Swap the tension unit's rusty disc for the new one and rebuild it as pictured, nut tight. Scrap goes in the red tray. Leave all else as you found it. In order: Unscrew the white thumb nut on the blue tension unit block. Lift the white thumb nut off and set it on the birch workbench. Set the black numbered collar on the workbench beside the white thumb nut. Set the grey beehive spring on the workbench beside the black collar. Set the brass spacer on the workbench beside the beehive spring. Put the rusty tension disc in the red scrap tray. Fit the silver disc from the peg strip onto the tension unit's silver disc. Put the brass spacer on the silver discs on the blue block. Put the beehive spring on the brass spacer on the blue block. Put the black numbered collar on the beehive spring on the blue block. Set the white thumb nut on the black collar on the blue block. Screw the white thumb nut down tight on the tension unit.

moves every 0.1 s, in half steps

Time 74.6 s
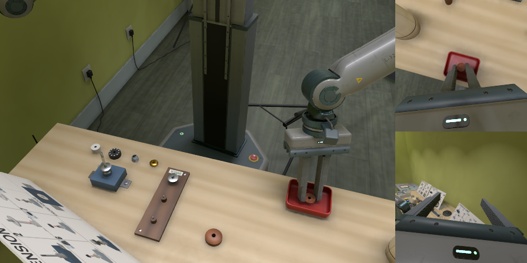C544 R414520423532507405405500468128e361593499 L564665361502596471400500493026e631555403

hold
hold
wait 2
L498498501500500500515
L500498503500500500514
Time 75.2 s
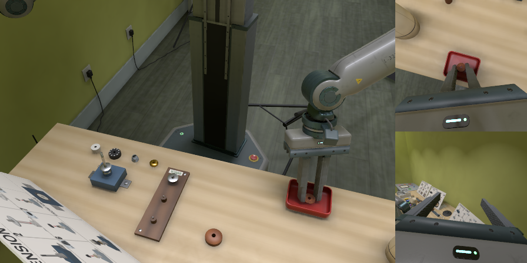C544 R414520423532507405405500468128e361593499 L564665361502596471400500493031e631555403

hold
hold
hold
hold
L498480501
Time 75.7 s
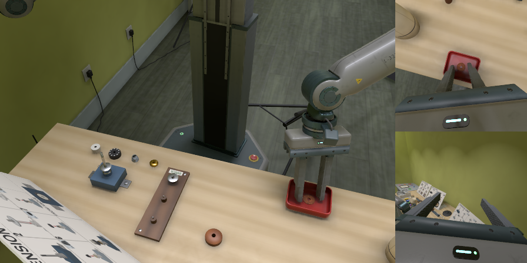C544 R414520423532507405405500468128e361593499 L564665361502596471400500493040e631555403

L498460501
L487436503498506501500
L473422508500514500512
L443420514498524501500
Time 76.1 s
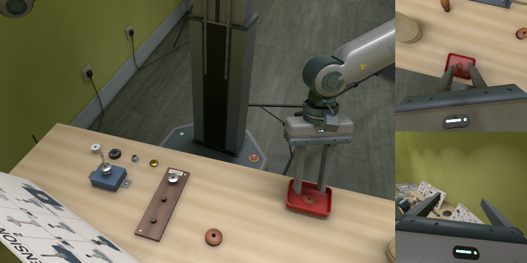C544 R414520423532507405405500468128e361593499 L561655362500595470400500497052e633553405

L413430519499528498500
L389448523497530500500e447498448
L377464524497530500500e426502433
L372478528500528500500
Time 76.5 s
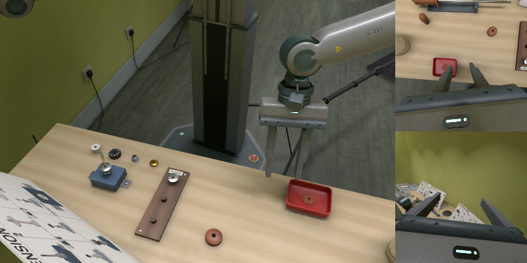C544 R414520423532507405405500468128e361593499 L543647365495595469401500515052e627552398

L371488529500528500500
L371494529500526500500
L371496529498526501500
L370498528498526501500
